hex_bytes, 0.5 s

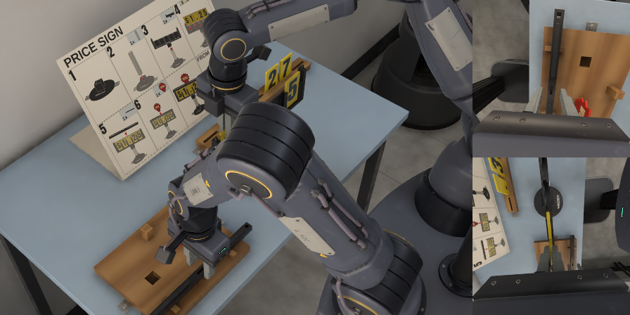R -14 859 821, 0 100 -1, 76 -1 -65, 4. L -64 1020 626, 0 100 0, -76 0 65, 34. Base. Camera 1086, 0 75 66, 100 0 0

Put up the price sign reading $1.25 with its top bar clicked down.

804804849800800800C42800800800800800800AFC800800800
